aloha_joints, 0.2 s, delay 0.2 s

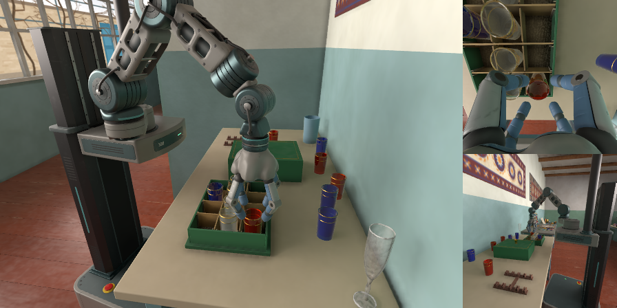R joints 55 -51 38 102 0 40 28, 554 -170 110, 0 0 -100, 85 -53 0, 62, tips 0 -40 157, 40 0 157, 0 40 157, -40 0 157. Torso joints 565. Base. Camera 708 -690 481, -35 85 -39, 93 37 -2
[0.966, -0.884, 0.657, 1.785, 0.001, 0.699, 0.480, 0.38, 0.000, -0.040, 0.157, 0.040, 0.000, 0.157, 0.000, 0.040, 0.157, -0.040, 0.000, 0.157, 0.565, 0.000, 0.000, 0.000]

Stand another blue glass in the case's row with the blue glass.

[0.812, -0.773, 0.688, 1.550, 0.001, 0.905, 0.523, 0.39, 0.000, -0.041, 0.157, 0.041, 0.000, 0.157, 0.000, 0.041, 0.157, -0.041, 0.000, 0.157, 0.565, 0.000, 0.000, 0.000]
